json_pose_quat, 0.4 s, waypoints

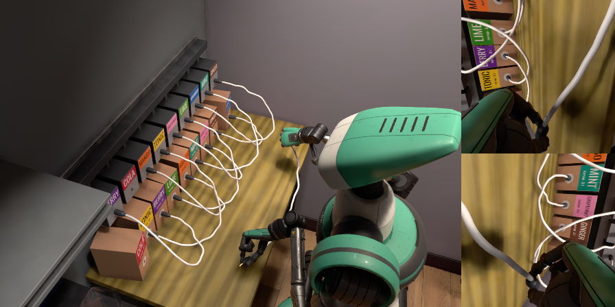R 298 -580 110, 9 -75 -66, 95 27 -17, 2, tips 14 35 124, 25 59 126, 6 44 64, -10 41 57, -22 41 52. L 330 2 64, 23 71 -67, -91 41 11, 4, tips 14 -33 124, 18 -59 126, 7 -44 64, -10 -41 57, -22 -41 52. Base. Camera 156 761 1264, 21 -70 -68, -96 -29 0
{"right": {"position": [0.298, -0.580, 0.110], "rotation": [0.274, 0.521, 0.747, -0.308], "gripper": 0.002, "thumb": [0.014, 0.035, 0.124], "index": [0.025, 0.059, 0.126], "middle": [0.006, 0.044, 0.064], "ring": [-0.010, 0.041, 0.057], "little": [-0.022, 0.041, 0.052]}, "left": {"position": [0.330, 0.002, 0.064], "rotation": [0.311, -0.478, 0.779, 0.262], "gripper": 0.004, "thumb": [0.014, -0.033, 0.124], "index": [0.018, -0.059, 0.126], "middle": [0.007, -0.044, 0.064], "ring": [-0.010, -0.041, 0.057], "little": [-0.022, -0.041, 0.052]}, "base": [0.000, 0.000, 0.000]}

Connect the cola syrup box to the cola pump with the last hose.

{"right": {"position": [0.357, -0.503, 0.157], "rotation": [0.260, 0.413, 0.806, -0.335], "gripper": 0.000, "thumb": [0.021, 0.056, 0.116], "index": [0.020, 0.036, 0.115], "middle": [0.006, 0.045, 0.062], "ring": [-0.010, 0.043, 0.055], "little": [-0.021, 0.041, 0.051]}, "left": {"position": [0.349, 0.019, 0.078], "rotation": [0.315, -0.365, 0.832, 0.274], "gripper": 0.000, "thumb": [0.018, -0.052, 0.118], "index": [0.019, -0.039, 0.119], "middle": [0.007, -0.045, 0.063], "ring": [-0.010, -0.043, 0.056], "little": [-0.021, -0.041, 0.051]}}
